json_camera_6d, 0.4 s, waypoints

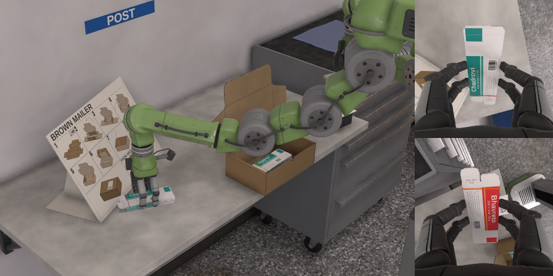R 507 -233 2289, -1 86 52, 41 47 -78, 52, tips 19 -36 147, 18 32 146, -18 34 146, -18 -35 146. L -175 166 1784, 0 86 52, 32 49 -81, 53, tips 19 34 146, 18 -35 146, -18 -34 146, -18 34 146. Base. Camera 1161, 0 -86 -51
{"right": {"position": [0.507, -0.233, 2.289], "rotation": [0.910, -0.210, 0.358, 0.415, 0.471, -0.779], "gripper": 0.052, "thumb": [0.019, -0.036, 0.147], "index": [0.018, 0.032, 0.146], "middle": [-0.018, 0.034, 0.146], "ring": [-0.018, -0.035, 0.146]}, "left": {"position": [-0.175, 0.166, 1.784], "rotation": [0.946, -0.164, 0.279, 0.324, 0.489, -0.810], "gripper": 0.053, "thumb": [0.019, 0.034, 0.146], "index": [0.018, -0.035, 0.146], "middle": [-0.018, -0.034, 0.146], "ring": [-0.018, 0.034, 0.146]}, "base": [0.000, 0.000, 0.000]}

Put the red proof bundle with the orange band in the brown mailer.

{"right": {"position": [0.505, -0.233, 2.288], "rotation": [0.910, -0.210, 0.358, 0.415, 0.470, -0.779], "gripper": 0.038, "thumb": [0.019, -0.022, 0.144], "index": [0.018, 0.012, 0.141], "middle": [-0.018, 0.013, 0.142], "ring": [-0.018, -0.015, 0.142]}, "left": {"position": [-0.177, 0.167, 1.785], "rotation": [0.946, -0.164, 0.279, 0.323, 0.488, -0.811], "gripper": 0.038, "thumb": [0.019, 0.020, 0.142], "index": [0.018, -0.015, 0.142], "middle": [-0.018, -0.013, 0.141], "ring": [-0.018, 0.015, 0.142]}, "base": [-0.052, 0.039, -0.094]}
